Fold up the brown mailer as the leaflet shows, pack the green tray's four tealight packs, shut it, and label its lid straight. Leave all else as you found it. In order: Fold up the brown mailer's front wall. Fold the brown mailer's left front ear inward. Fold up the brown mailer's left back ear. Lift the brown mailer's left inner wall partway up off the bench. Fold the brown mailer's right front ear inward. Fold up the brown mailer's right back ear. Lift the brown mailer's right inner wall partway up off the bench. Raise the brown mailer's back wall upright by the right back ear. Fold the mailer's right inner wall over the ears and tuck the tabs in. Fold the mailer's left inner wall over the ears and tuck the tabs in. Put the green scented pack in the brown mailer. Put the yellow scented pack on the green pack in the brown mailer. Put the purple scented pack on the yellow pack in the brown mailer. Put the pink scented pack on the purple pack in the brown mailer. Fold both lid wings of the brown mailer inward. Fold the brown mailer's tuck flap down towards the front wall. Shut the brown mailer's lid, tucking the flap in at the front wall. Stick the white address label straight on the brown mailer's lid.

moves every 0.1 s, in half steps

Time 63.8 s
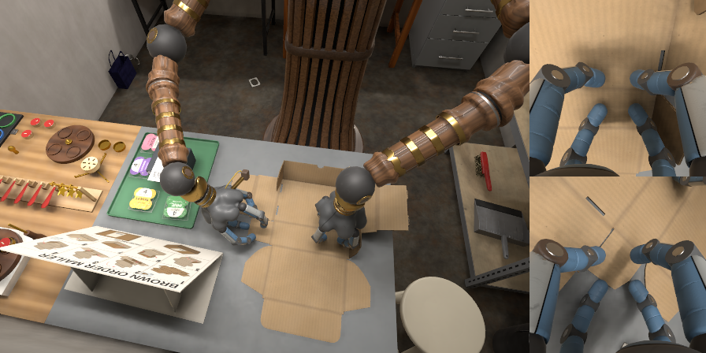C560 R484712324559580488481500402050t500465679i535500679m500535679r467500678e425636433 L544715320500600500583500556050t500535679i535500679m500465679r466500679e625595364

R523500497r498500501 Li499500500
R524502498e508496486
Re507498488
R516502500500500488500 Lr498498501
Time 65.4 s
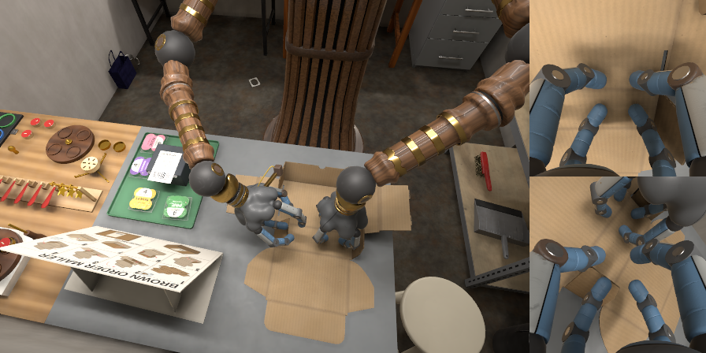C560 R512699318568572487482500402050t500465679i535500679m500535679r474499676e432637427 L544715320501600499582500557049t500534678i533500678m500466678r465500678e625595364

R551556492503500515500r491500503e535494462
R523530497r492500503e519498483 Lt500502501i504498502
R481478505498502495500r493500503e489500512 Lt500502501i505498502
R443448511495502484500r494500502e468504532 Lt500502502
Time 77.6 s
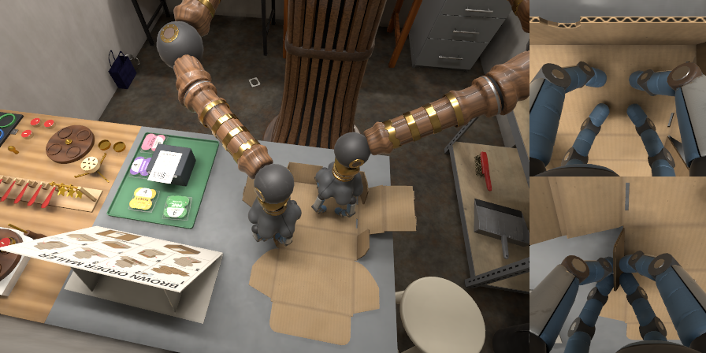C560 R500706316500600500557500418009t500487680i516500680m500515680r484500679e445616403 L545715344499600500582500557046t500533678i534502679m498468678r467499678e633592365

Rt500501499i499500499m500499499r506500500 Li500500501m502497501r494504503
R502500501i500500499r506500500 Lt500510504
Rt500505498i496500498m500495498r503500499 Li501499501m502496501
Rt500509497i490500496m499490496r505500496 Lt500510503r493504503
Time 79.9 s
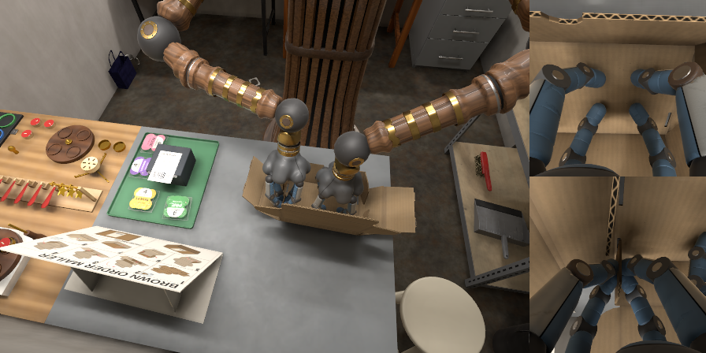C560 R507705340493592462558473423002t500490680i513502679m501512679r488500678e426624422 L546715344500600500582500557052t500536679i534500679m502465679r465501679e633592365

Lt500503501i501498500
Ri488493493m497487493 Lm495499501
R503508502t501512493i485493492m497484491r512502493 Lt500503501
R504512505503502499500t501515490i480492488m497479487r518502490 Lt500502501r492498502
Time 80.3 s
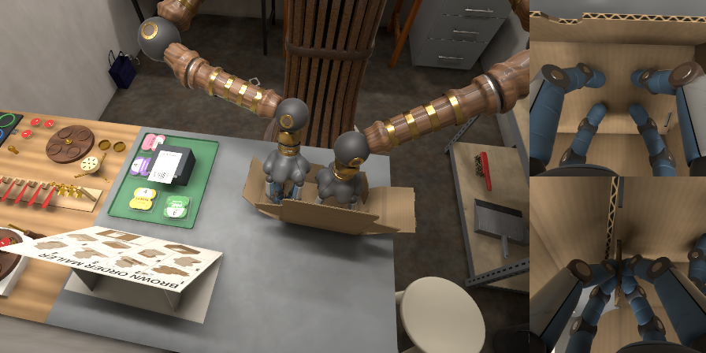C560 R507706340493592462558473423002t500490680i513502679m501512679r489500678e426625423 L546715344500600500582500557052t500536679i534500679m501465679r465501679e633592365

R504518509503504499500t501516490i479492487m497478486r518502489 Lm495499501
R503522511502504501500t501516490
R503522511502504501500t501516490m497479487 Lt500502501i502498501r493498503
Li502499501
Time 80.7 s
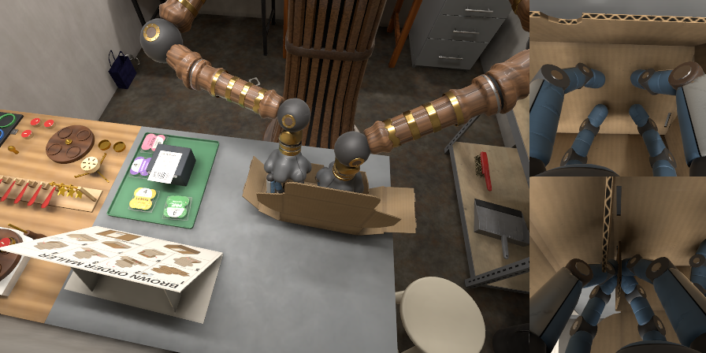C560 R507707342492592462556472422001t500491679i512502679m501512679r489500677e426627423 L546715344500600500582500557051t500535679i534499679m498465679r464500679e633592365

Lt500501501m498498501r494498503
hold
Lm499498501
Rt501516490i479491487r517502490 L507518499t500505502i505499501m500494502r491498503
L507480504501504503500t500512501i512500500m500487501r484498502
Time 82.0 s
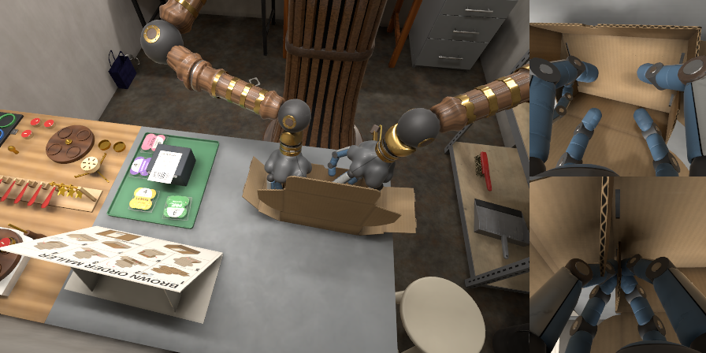C560 R508708342492592462555473421001t500490679i512501679m501511678r489500677e426627424 L550693347458591501578536552073t500546679i546500679m500454679r454500679e668589377

L513466505503502536500
L513468505503502536500
L515470506500504537500
Rt501516490i479489486m495480488r517504490 L521480503503504536500
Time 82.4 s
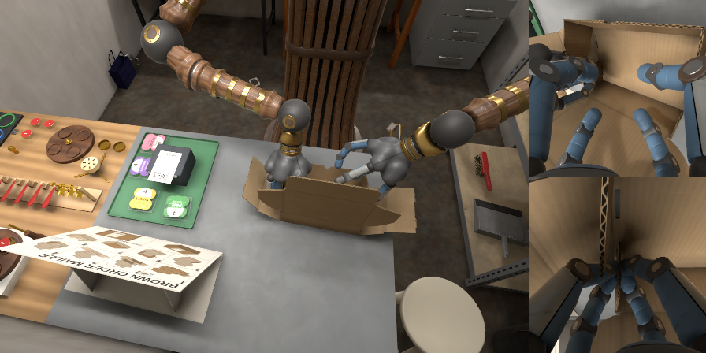C560 R508708342492592462555472421001t500490679i512501679m501511678r489500677e426627424 L553685348435576503567555550073t500546679i546500679m500454679r454500679e685600391

L529492498505502535500e538590575
Rt501516490i479488486 L539512492509504533500e523602577
Rt501516490 L545526489510504531500e505606572
Rt501517490 L529526482502504522500
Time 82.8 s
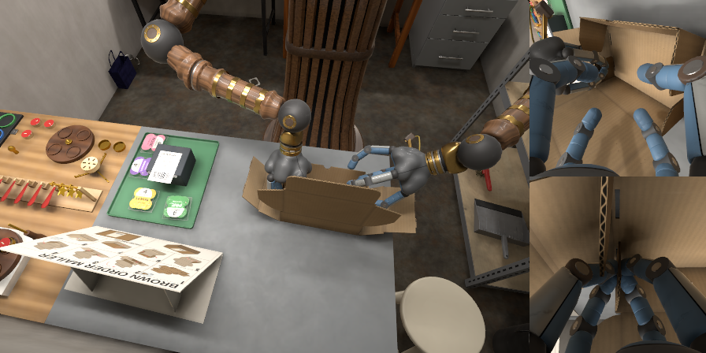C560 R508708342492592462555473421001t500490679i512501679m501511678r489500677e426627424 L561688345419558509553566553073t500546679i546500679m500454679r454500679e691621409

Rt501517490 L507522476489502512500
Rt501517490r517505490 L493518475483500506500
Rt501517490 L492518477483500502500
Rt501517490 L494518478494500499500
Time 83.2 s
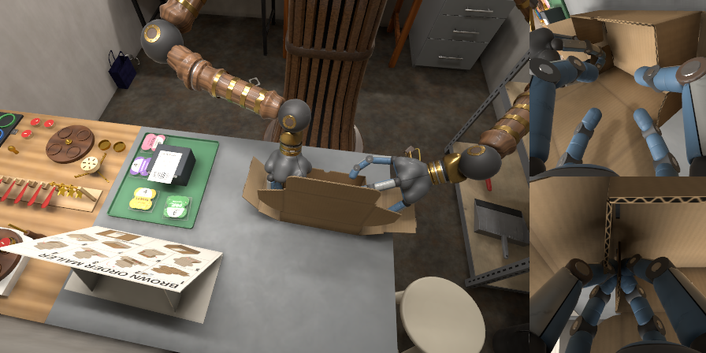C560 R508708342492592462555472421001t500490679i512501679m501511679r489500677e426627424 L560691339417555503551574544068t500541677i546500679m500454679r454500679e688629412

Rt501517490 L493518480508500498500t500506502
Rt501517490 L494518485521500496500t500507502e471490458
Rt501517490 L494516490527500492500t500508503
Rt501517490r516505491 L494512494517500494500t500509503
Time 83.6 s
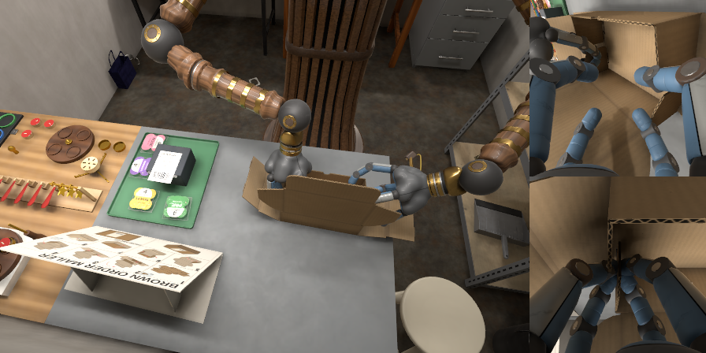C560 R508708342492592462555473421001t500490680i512501679m501511678r489500677e426627424 L560693336419557512553564556069t500542678i546500679m500454679r457498678e683627405

Rt502517490 L496510500505500498500t500510503
Rt502517490 L498508503t500510502r496503501
Rt502517489
Rt502517489 Lt500511503r495503502
Rt501511493i486496491m496487492r511503494 Lt500511503r494503502
Rt500503499i496498499m499497499r503501499 Lt500512503r494503502
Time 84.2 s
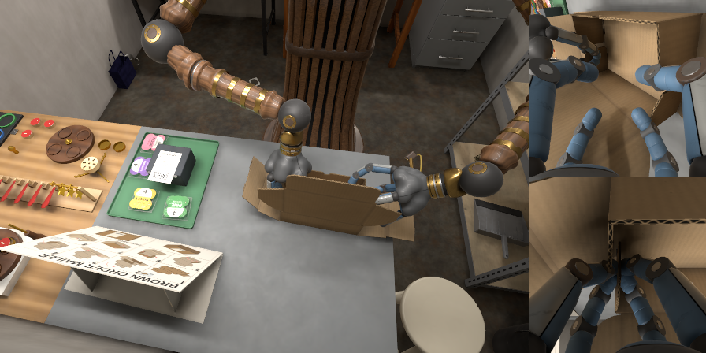C560 R508708342492592462555472421002t500490679i512501679m501511679r489500678e426627424 L560693336419557513553563556070t500543678i546500679m500454679r457499678e683626403

Rt500499500i501500500m500501500r499500500 Lr493503502
Rt500499500i501499500m500501500r498500500 Lt500512503r493503502
Rt500498499i502499499m500501499r498500499 Lr492503502
Rt500498499i502499499m500501499r498500499 Lt500513502
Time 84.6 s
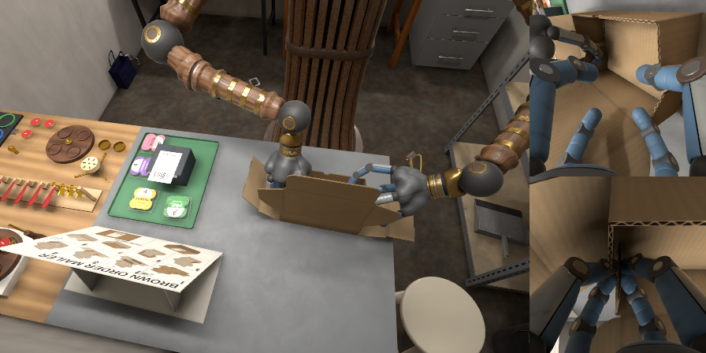C560 R508709342492592463555473421007t500488680i514502679m501514679r486499678e426627423 L560692336419557513553563556071t500544679i546500679m500454679r457500678e683626403

Rt500492499i507499499m500506499r493500500 Lt500513502r492503502
Rt500485499i514498499m499513499r485501500 Lr491503502
Rt500483499i517499500m499517500r482501501
Rt500489500i511499501m499512501r488500501
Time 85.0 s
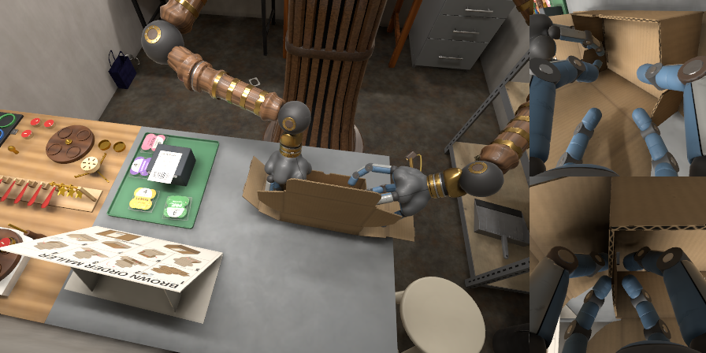C560 R508709342492593463556473421030t500474678i525500678m501524678r475500677e427627423 L560692336419557512553563556072t500546679i546500679m500454679r455498679e683626403

Ri504500501r495500501 Lr492505502
Rt500500501m500501501r500500501
Lr492506502
hold
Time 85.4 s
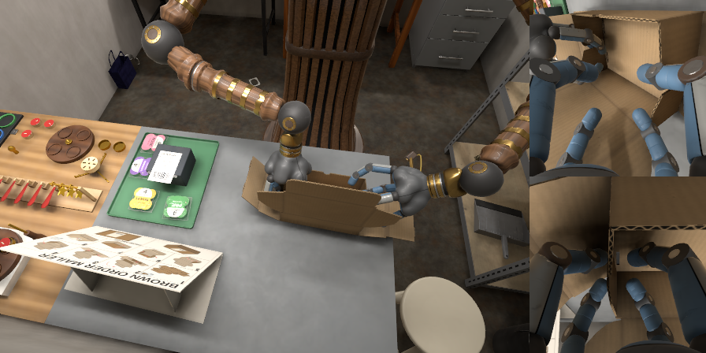C560 R508709342492593463556473421041t500470679i530500679m500530679r470500679e427627423 L559692336419557512553564556072t500546679i546500679m500454679r455498679e683626403

R499488502 Lt500512503r492506502
R500454504
R496426507502500497500e481466494 Lr491507502
R480422514510498487500
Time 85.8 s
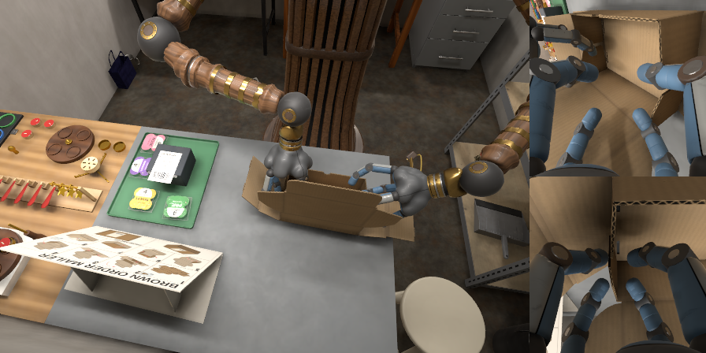C560 R507700343493593463555473421040t500470679i530500678m500530679r470500679e424623423 L560692335419557512553564556073t500546679i546500679m500454679r455499679e683626403

R464432519516496479500
R452446519520496472500 Lr492507501
R449456522522496469500 Lt500511502
R447460521523494467500 Lr492508501
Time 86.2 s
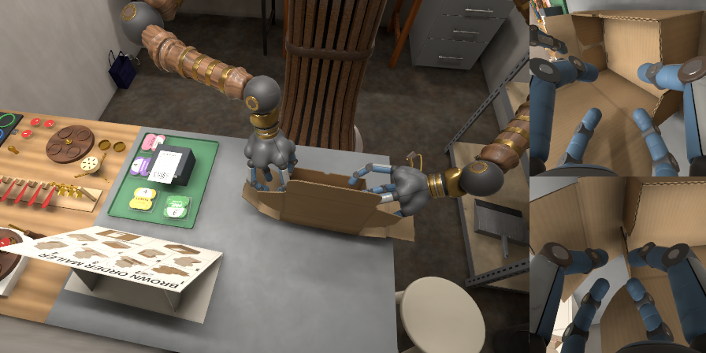C560 R499688348511597476553474419040t500470679i530500678m500530679r470500679e413619433 L560692336419557512553564556073t500546679i546500679m500454679r454499679e683626403

R445462520520494468500
R441468519517496466500e464502560
R435478521512496463500
R429494520505496464500 Lt500510502
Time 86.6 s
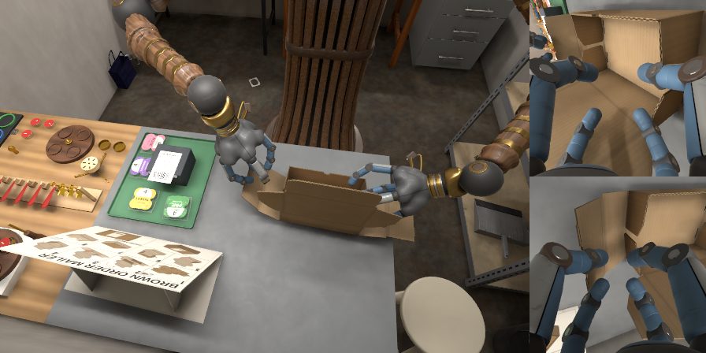C560 R487681352536593489549471418040t500470679i530500678m500530679r470500679e404620447 L560692335419557512553564556073t500547679i546500679m500454679r454500679e683626404

R425510519498498462500
R428524517494500462500
R442542513493500464500e513562570
R472572509494500469500e530566545
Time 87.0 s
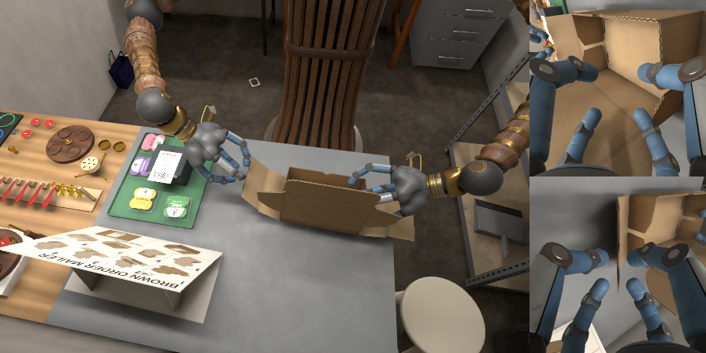C560 R472686356561578487539456420040t500470679i530500678m500530679r470500679e404633466 L559692336419558512554564555073t500546679i546500679m500454679r454500679e683626403

R495598504494500474500e545572526
R511608501495500476500e554572514 Lt500509502r492508502
R515596502495500484500e548556504
R511554501498500492500
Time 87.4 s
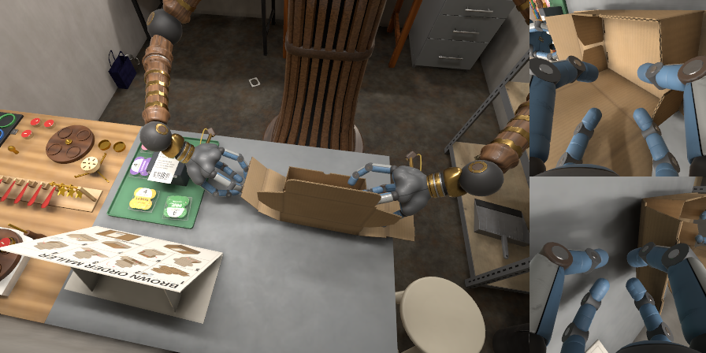C560 R473707356575565484530446422040t500470679i530500678m500530679r470500679e414648471 L559692336419558512554564556073t500546679i546500679m500454679r454500679e683626403

hold
hold
hold
R502498501 Lr492508501
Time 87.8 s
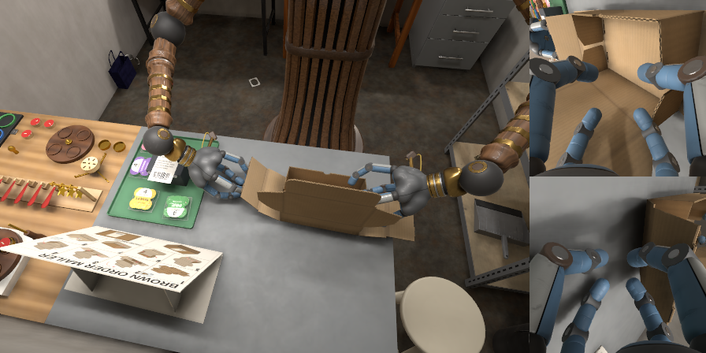C560 R474709356575564484530446422040t500470679i530500678m500530679r470500679e415649471 L559692336419557512553564555073t500546679i546500679m500454679r454500679e683626403

Lt500508501
R523494497499500497500
R552486490498500492500
R562476487497500489500
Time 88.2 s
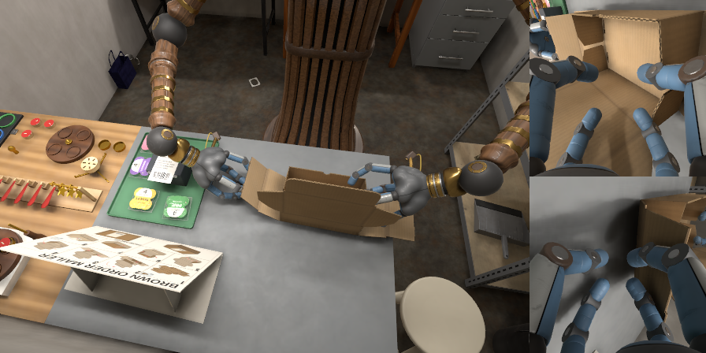C560 R479707355577562484528444422040t500470679i530500678m500530679r470500679e417650470 L559692336419557512553564555073t500546678i546500679m500454679r455500679e683626404

R556466490497500485500e516512488
R551466492495500484500e515512490
R551472492495500484500 Lr491508502
R549478491497500485500 Lt500509502
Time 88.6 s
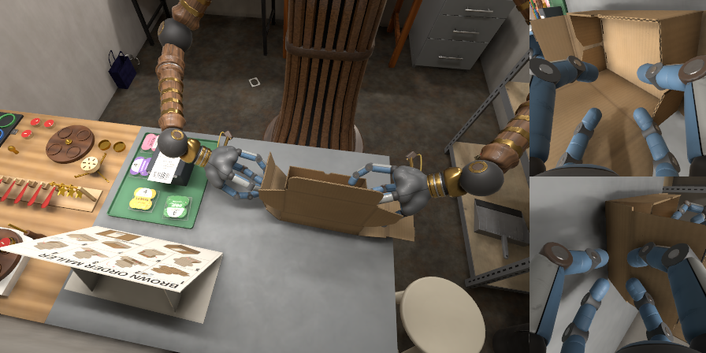C560 R491700353583552482522439423040t500470679i530500678m500529679r470500679e421654468 L560692336419558512554564555073t500546678i546500679m500454679r455501678e683626404

R547484490498500487500 Lt500508503
R546492492498500492500m500501500 Lr491507502
R542498494e514508487
R540500495499500497500e511504485 Lr490506503
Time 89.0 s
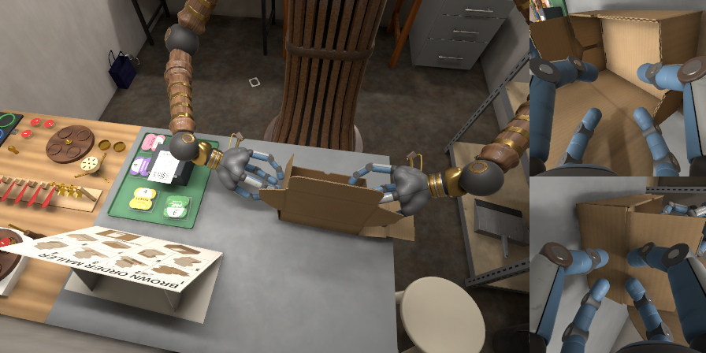C560 R501698351587547482518437424039t500470679i529500678m499529679r470500679e425656466 L560692336419558512554564555073t500546679i546500679m500454679r455501678e683626403

R538500494e511504485
R531498494501500507500m501503501
R524498498504500521500i502502502m502504502
R517498498506500531500i504502502m503505502 Lt500508501r490505502
